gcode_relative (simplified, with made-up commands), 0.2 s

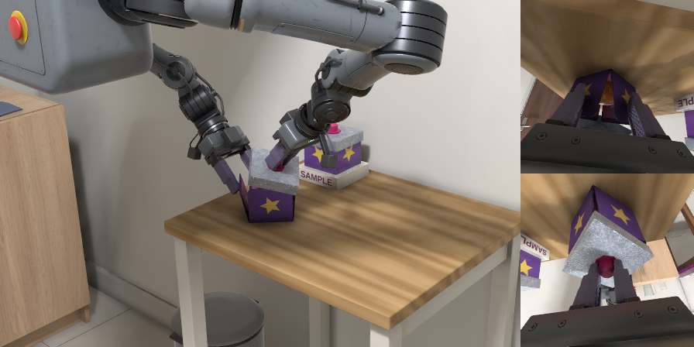R 434 -29 128, -2 68 -73, -100 -3 0, 23. L 431 66 53, 2 -71 -71, 100 3 0, 64. Base. Camera -596 -1114 708, 62 69 -38, 73 -68 -4

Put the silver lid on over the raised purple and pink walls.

T1 G91 G1 X0.0 Y1.7 Z0.5 A-0.3 B0.1 C0.0 S12.9
T2 G91 G1 X0.2 Y-2.5 Z0.0
